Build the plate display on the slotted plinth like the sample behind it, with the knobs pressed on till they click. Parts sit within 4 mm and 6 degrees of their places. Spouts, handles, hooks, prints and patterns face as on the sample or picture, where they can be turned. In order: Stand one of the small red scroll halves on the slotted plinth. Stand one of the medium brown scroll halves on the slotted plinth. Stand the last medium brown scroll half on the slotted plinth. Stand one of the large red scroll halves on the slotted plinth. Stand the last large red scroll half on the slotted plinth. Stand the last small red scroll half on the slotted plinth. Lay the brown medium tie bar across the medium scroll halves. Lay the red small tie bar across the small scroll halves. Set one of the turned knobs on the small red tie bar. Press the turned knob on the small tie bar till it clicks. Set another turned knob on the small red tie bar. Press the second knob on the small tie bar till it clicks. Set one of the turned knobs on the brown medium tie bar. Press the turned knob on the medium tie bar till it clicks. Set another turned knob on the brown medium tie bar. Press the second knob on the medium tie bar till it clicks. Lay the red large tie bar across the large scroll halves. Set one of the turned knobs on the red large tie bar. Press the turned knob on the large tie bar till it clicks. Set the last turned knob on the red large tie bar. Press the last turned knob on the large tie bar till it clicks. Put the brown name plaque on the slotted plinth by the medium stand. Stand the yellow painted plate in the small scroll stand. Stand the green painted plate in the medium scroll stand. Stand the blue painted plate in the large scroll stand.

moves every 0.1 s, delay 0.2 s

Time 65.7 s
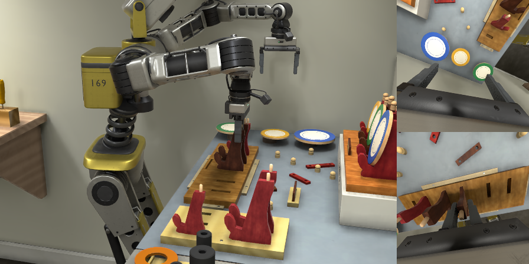C518 R530628622499600499475499403023e521549555 L571589698500600500400500505110e509539735

R500482500
R500472500e494482496
R500465500
R501468496500500500506
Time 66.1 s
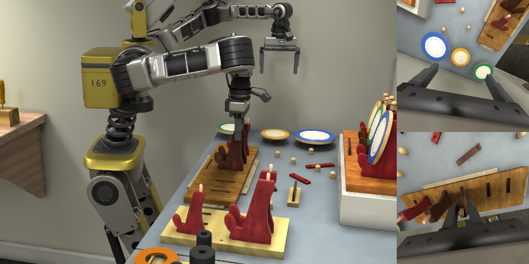C518 R530625623500600500475500403023e521548555 L571589698500600500400500505110e509539735

R501477489
R502486476
R504490462
R505493451
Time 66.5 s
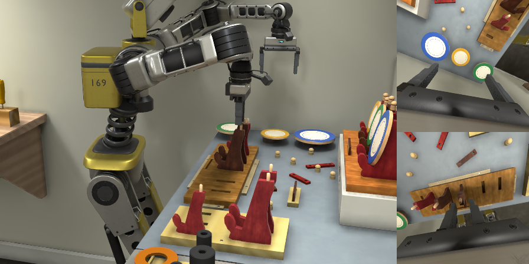C518 R530612620500600500475500403029e517541551 L571589698500600500400500505110e509538735

R505494447
R505495446
R505496447e468506463
R504496446e466507466
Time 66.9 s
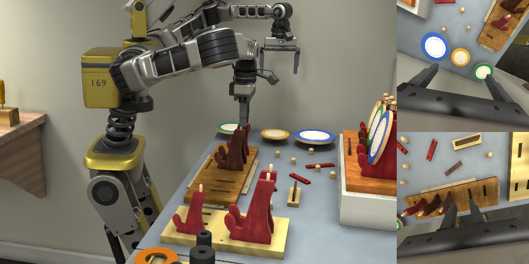C518 R532608601500600500475500403029e508542534 L571589698500600500400500505110e509539735

R504495447e466509470
R505496447e467510474
R506496446
R505496446
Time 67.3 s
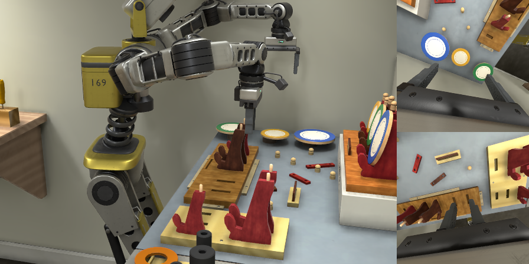C518 R534606578500600500475500403029e493546519 L571589698500600500400500505110e509539735

R504496447
R505496447
R505496447
R505497448
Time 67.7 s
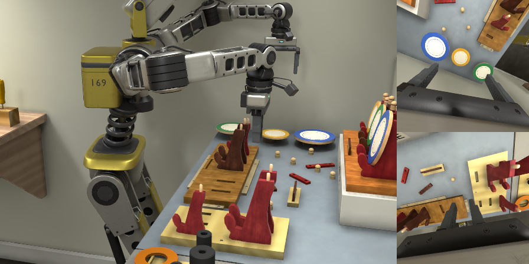C518 R537605555500600500475500403029e480551510 L571589698500600500400500505110e509538735

R504500451
R504503460
R503506473
R502507485
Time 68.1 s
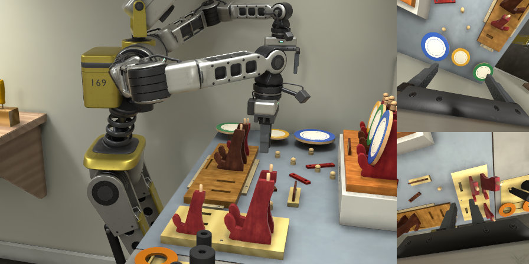C518 R539603532500600500475500403029e472556507 L571589698500600500400500505110e509538735

R501507494
R500505498
hold
hold
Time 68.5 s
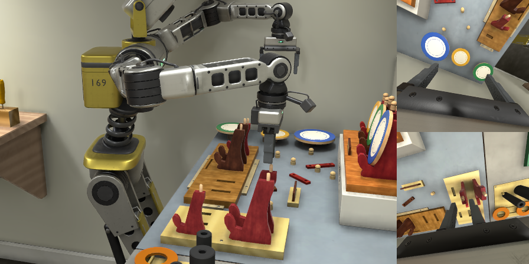C518 R540606524499600500475500403029e470557506 L571589698500600500400500505110e509538735

hold
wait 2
R500509500
R500519500e497502499
R499524500e497502499
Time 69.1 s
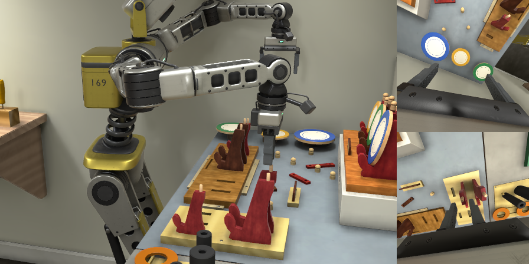C518 R540607524500600500475500403029e470558506 L571589698500600500400500505110e509538735

R500523500500501499500e497503499
R500522500
R500519500
R500511500
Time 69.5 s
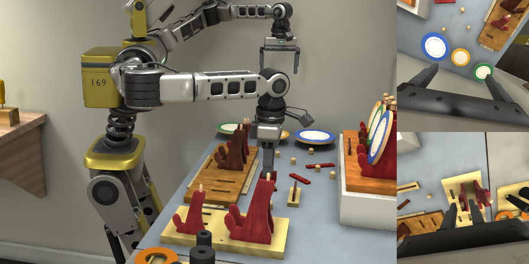C518 R539616524500600500475500403029e470559506 L571589698500600500400500505110e509538735

R500504500
hold
R500500500500500500471
hold
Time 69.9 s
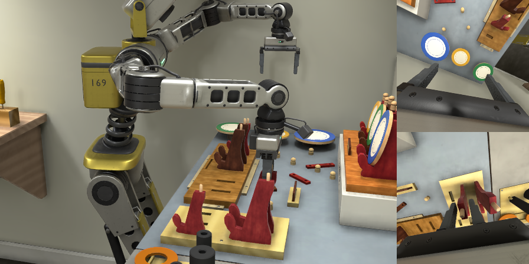C518 R539621524500600500474500403029e470560506 L571589698500600500400500505110e509538735

hold
hold
hold
hold
R500498500
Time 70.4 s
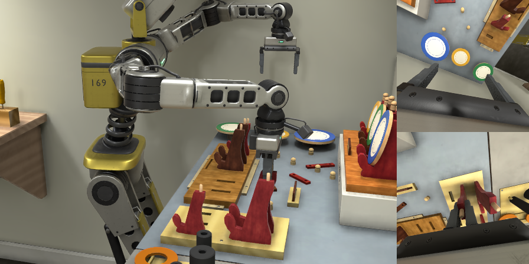C518 R539621524500600500474500403011e470560506 L571589698500600500400500505110e509538735

R500491500
R500484501
R498483509
R496486519
R494490534
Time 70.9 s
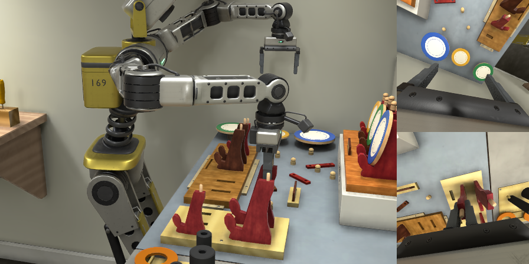C518 R539617524500600500474500403011e470559506 L571589698500600500400500505110e509538735

R492494546
R490497552e514491505
R490498553e518489507
R490498553e520488508
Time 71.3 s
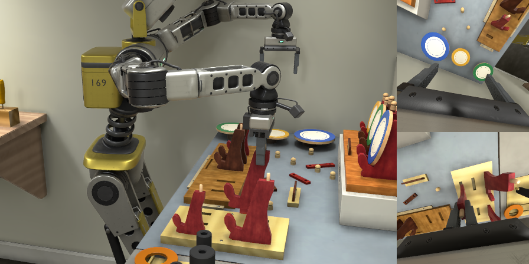C518 R536613540500600499474500403011e472558506 L571589698500600500400500505110e509538735

R489498553
R489497553
R490498554
R490498553
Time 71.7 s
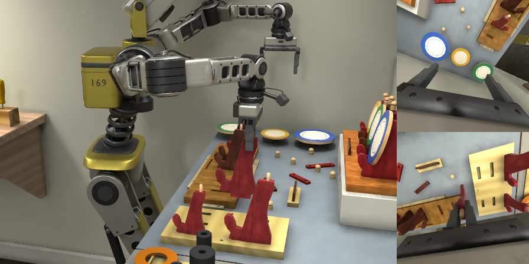C518 R532612563500600499474499403011e481553510 L571589698500600500400500505110e509538735

R490498552e534484527
R490499550e533485530
R492502546e531489531
R494505534501500501500e523495524
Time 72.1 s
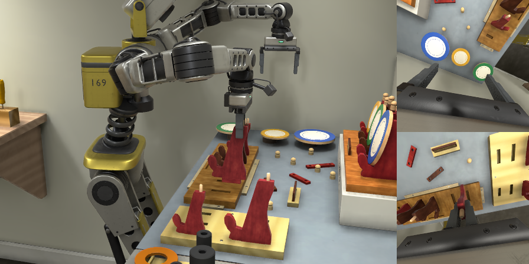C518 R527611586500600499475499403011e495547520 L571589698500600500400500505110e509538735

R496507520
R498507509
R499506503
R500503501
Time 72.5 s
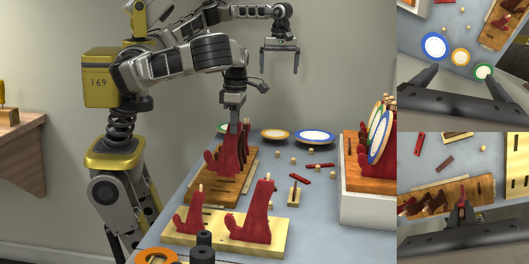C518 R525614599500600500475500403011e506544531 L571589698500600500400500505110e509538735

hold
hold
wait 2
R500505499
R500509499500499499500
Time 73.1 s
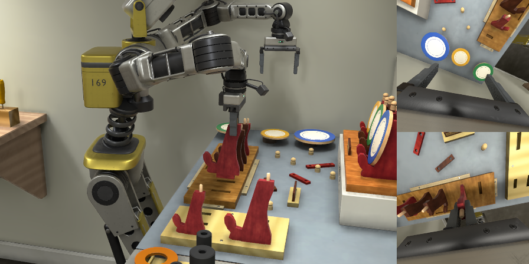C518 R524615600500600500474500403011e507544531 L571589698500600500400500505110e509538735

R500511500
R500510500
R500511500
R500513500
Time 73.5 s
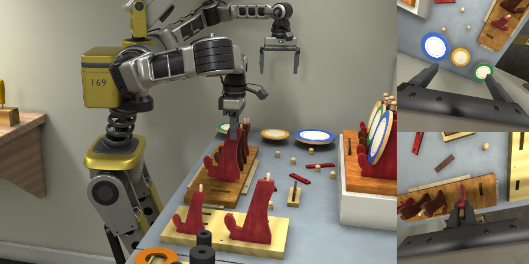C518 R525619599501600500475500403011e507546531 L571589698500600500400500505110e509538735

R500511500
hold
hold
R500509499
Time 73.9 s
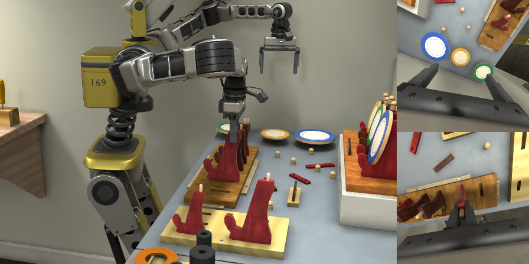C518 R525620600500600500475500403011e508547532 L571589698500600500400500505110e509538735

R500510499
hold
R500508500
hold
hold
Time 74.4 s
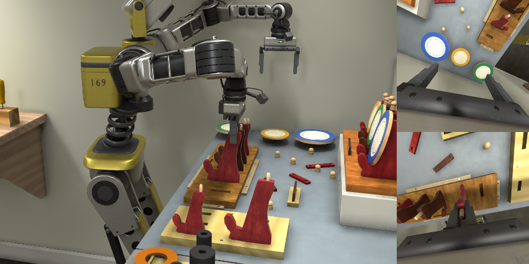C518 R525621599500600500475500403011e508548532 L571589698500600500400500505110e509538735

R500504499
R500501499500500500512
R500500499
hold
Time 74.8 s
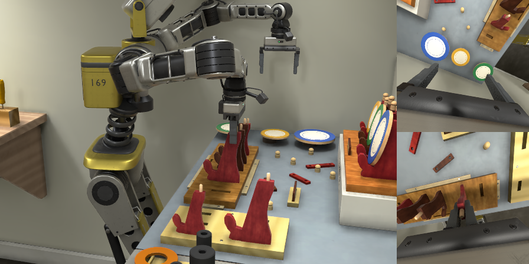C518 R525621599500600500475500403011e508548532 L571589698500600500400500505110e509538735

hold
R500498500
R500488500
R500477500
R500469500
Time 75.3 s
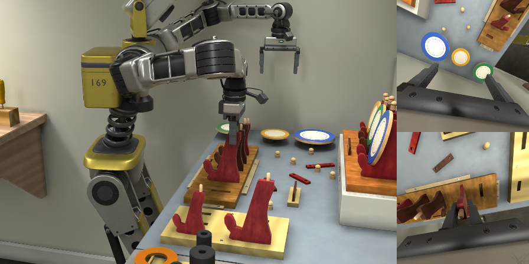C518 R525621599500600500475500403023e508548532 L571589698500600500400500505110e509538735

R500467499500500500506
R501475491e488488493
R503485480
R505491464
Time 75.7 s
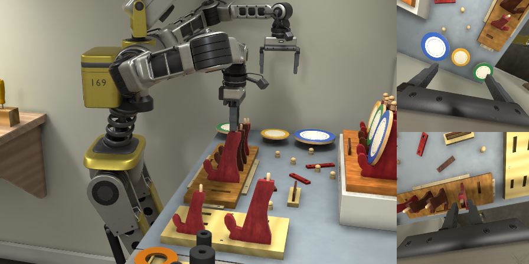C518 R525609599501600500475500403026e505543531 L571589698500600500400500505110e509538735

R506495452
R507498447
R507499446
R507499446
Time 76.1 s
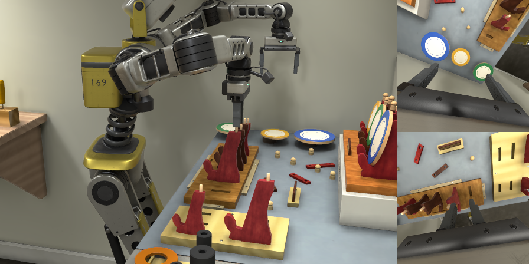C518 R527604585500600500475500403029e494544520 L571589698500600500400500505110e509538735

R507499447
R507499447e470511486
R507499446
R507499446
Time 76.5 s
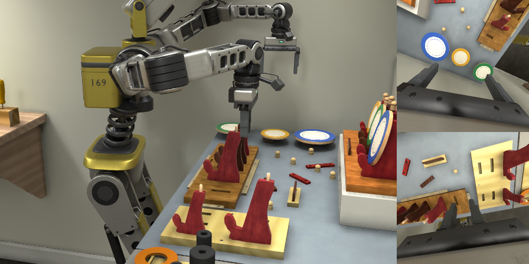C518 R530603562500600500475500403029e479551510 L571589698500600500400500505110e509538735

R507499447
R507499447
R507500447
R506502449
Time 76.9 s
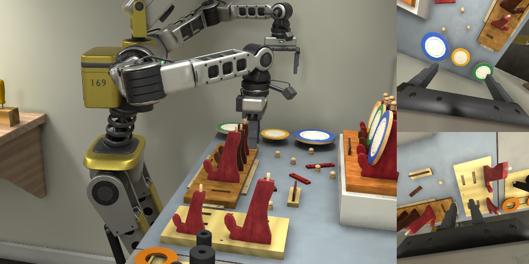C518 R533603538500600500475500403029e469556506 L571589698500600500400500505110e509538735

R505503454
R504505467
R503507479
R502508490
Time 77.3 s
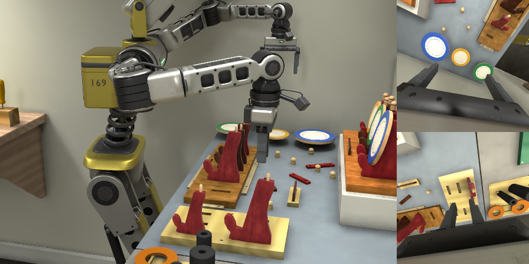C518 R535604517500600500475500403029e465559505 L571589698500600500400500505110e509538735

R501506496
R500503499
hold
hold
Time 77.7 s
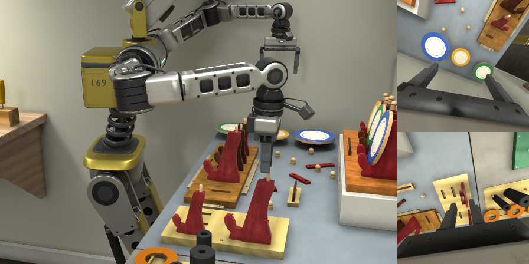C518 R536606511500600500475500403029e465560504 L571589698500600500400500505110e509538735

hold
hold
R500509500
R500519500500501500500
R499524500
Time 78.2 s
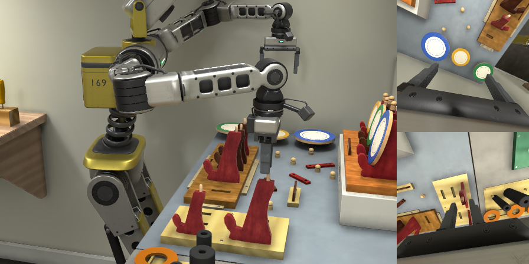C518 R536607511500600500475500403029e465560504 L571589698500600500400500505110e509538735

R500524500
R500522500
R500519500
R500511500
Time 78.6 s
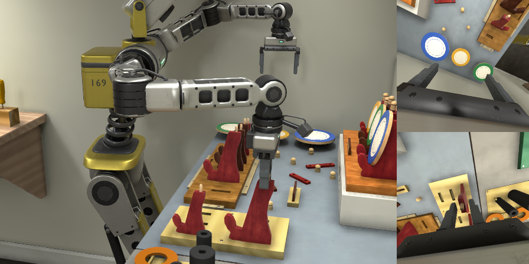C518 R536617511500600500474500403029e464562504 L571589698500600500400500505110e509538735

hold
R500500501
R500500501500500500471
R500500500
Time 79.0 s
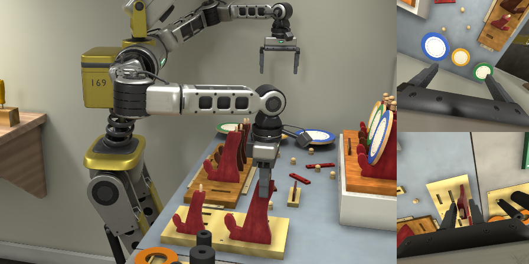C518 R536621511500600500475500403029e464563504 L571589698500600500400500505110e509538735

hold
hold
R500498500
R500492500e499495501
R500484501
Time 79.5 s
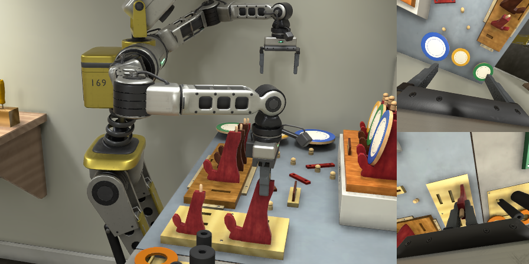C518 R536621511500600500475500403011e464563504 L571589698500600500400500505110e509538735

R499482508
R497486517
R494489531
R491492543
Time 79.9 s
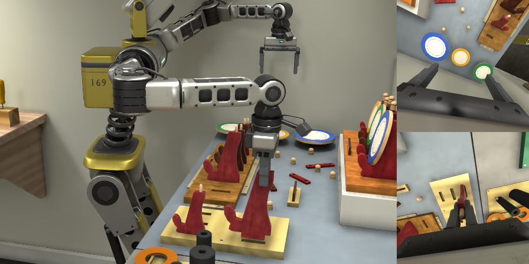C518 R536615513500600500475500403011e464561504 L571589698500600500400500505110e509538735

R490495549
R490497551
R490498551
R489498551e515490504
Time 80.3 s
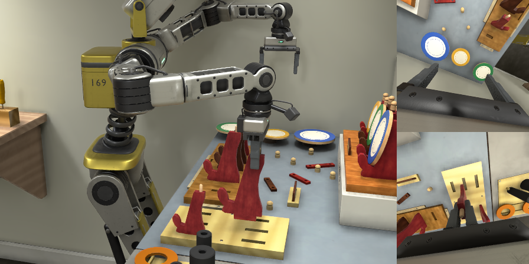C518 R532612531500600499475499403011e464560504 L571589698500600500400500505110e509538735

R488499551e519488506
R488499551e523487508
R488499551
R489499550
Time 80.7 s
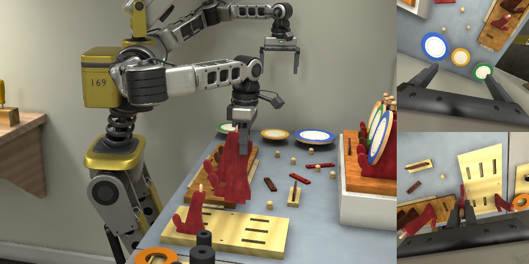C518 R527612554500600499475499403011e471557506 L571589698500600500400500505110e509538735

R489501547
R490503542
R492506530e522491514
R495507518
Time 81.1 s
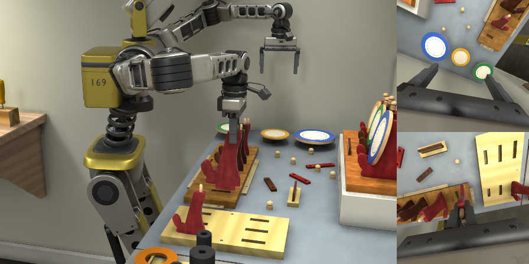C518 R522612574500600499475499403011e484551512 L571589698500600500400500505110e509538735

R498506509
R500505503
hold
R500501500
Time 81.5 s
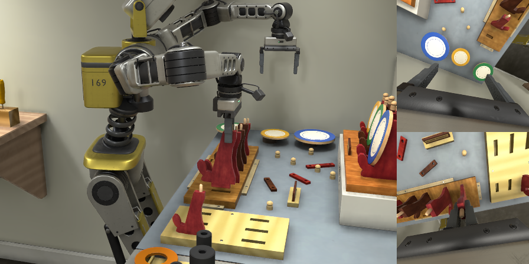C518 R520614582500600500475500403011e491549516 L571589698500600500400500505110e509538735

hold
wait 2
R500504500
R500509500500499500500
R500511500
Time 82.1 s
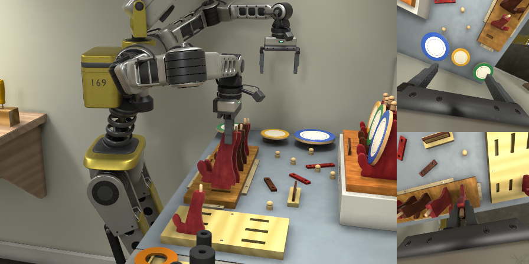C518 R520615582500600500475500403011e491549517 L571589698500600500400500505110e509538735

R500510500
R500510500
R500512499
R500510499
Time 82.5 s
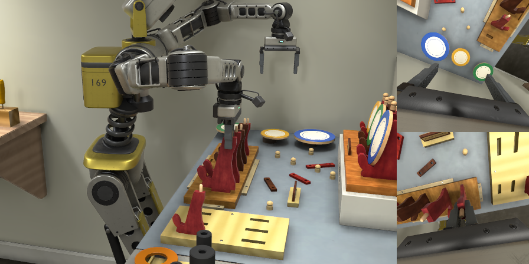C518 R520619582500600500475500403011e492551517 L571589698500600500400500505110e509538735

hold
hold
R500505500500500500512
hold
hold
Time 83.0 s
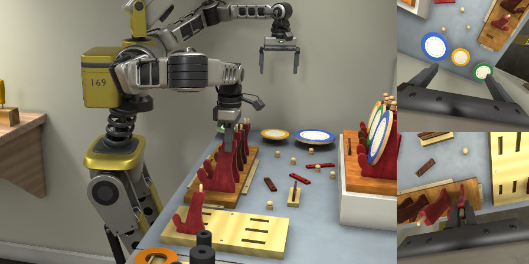C518 R520621582500600500475500403011e493552517 L571589698500600500400500505110e509538735

hold
R500497500
R500487500
R500476500
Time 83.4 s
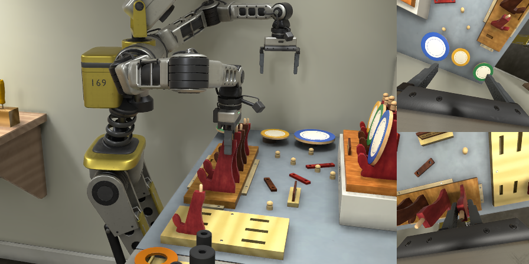C518 R520622582500600500476500403023e493552517 L571589698500600500400500505110e509538735

R500468500
R500465498500500500506e492486499
R498473492e487490495
R496484482e480499489
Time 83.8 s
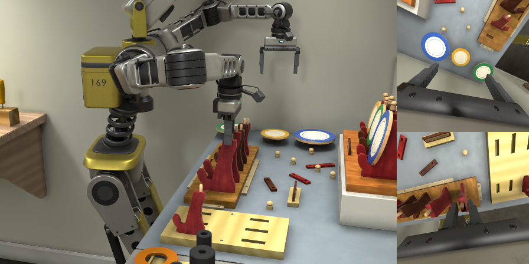C518 R520613582500600500475500403023e491549516 L571589698500600500400500505110e509538735

R493494467
R490500454
R487504447
R486506446
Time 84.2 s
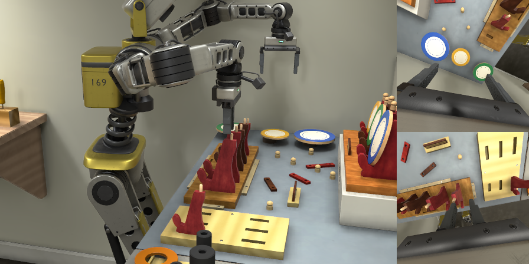C518 R518605574500600500475500403029e482549511 L571589698500600500400500505110e509538735

R485508447
R483509448499501500500
R480510449
R477511451e451531505
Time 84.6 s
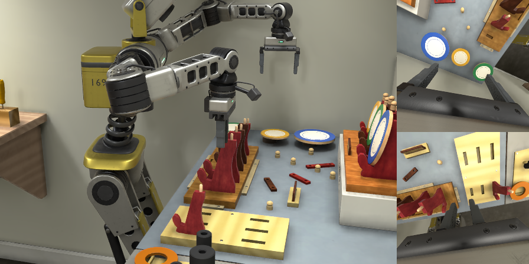C518 R513607551500600501475501403029e459562503 L571589698500600500400500505110e509538735

R477513453e458529509
R480514458e464521510
R485514469e473508508
R490512481
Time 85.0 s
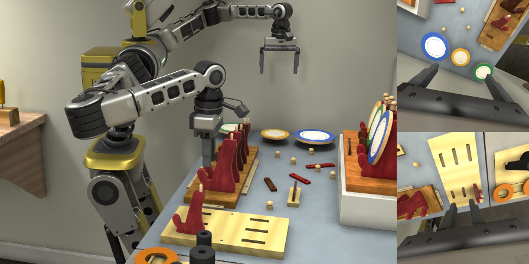C518 R503612530500600501475501403029e438575505 L571589698500600500400500505110e509538735

R496509491
R499506496
R500504499
hold
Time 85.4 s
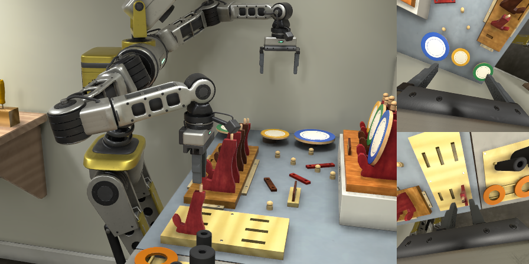C518 R499617521500600500475500403029e429577508 L571589698500600500400500505110e509539735

hold
hold
hold
R500509500
R500518500
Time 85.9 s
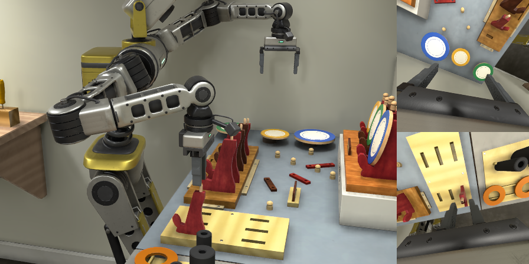C518 R499618520500600500475500403029e429577508 L571589698500600500400500505110e509539735

R499523501
R500524500
R500522500
R500518500
